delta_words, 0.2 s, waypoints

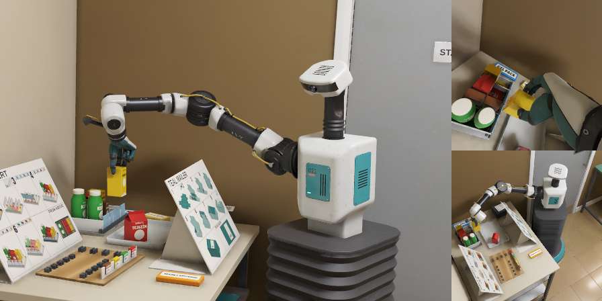R -361 391 2121, -8 100 4, 26 -2 97, 34, tips 15 21 124, 24 70 125, 7 70 125, -10 42 56, -22 42 51. Base. Camera 1470, 1 14 99, 100 -5 0

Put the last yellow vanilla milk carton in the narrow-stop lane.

R left 17 down 11 away 48 tipaway 2 ccw 1 close 15t501517496i499493498m500492497r500500500l500500500 B500500500
